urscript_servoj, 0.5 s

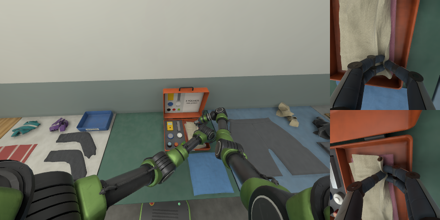R joints 17 38 42 54 -95 63, 680 -264 31, 16 27 -95, 10 -96 -26, 0, tips 0 -6 142, 12 5 144, -12 5 144. L joints -49 38 49 16 -53 135, 516 -284 32, 17 10 -98, 9 -99 -8, 0, tips 0 8 142, 12 -10 145, -12 -6 144. Torso joints 668. Base. Camera 114 1 852, 67 3 -75, 4 -100 0
servoj([0.2915, 0.6687, 0.7400, 0.9477, -1.6588, 1.0932]) # right
rq_move(255) # right
set_thumb([0.000, -0.006, 0.142]) # right
set_index([0.012, 0.005, 0.144]) # right
set_middle([-0.012, 0.005, 0.144]) # right
servoj([-0.8636, 0.6571, 0.8543, 0.2783, -0.9267, 2.3563]) # left
rq_move(255) # left
set_thumb([0.000, 0.008, 0.142]) # left
set_index([0.012, -0.010, 0.145]) # left
set_middle([-0.012, -0.006, 0.144]) # left
set_torso([0.668])
set_base([0.000, 0.000, 0.0000])

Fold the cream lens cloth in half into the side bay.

servoj([0.2914, 0.6693, 0.7374, 0.9479, -1.6575, 1.0915]) # right
set_thumb([0.000, 0.008, 0.134]) # right
set_index([0.012, -0.007, 0.138]) # right
set_middle([-0.012, -0.006, 0.139]) # right
servoj([-0.8475, 0.6278, 0.9388, 0.3383, -0.9537, 2.3317]) # left
rq_move(218) # left
set_thumb([0.000, 0.018, 0.145]) # left
set_index([0.012, -0.018, 0.147]) # left
set_middle([-0.012, -0.017, 0.147]) # left
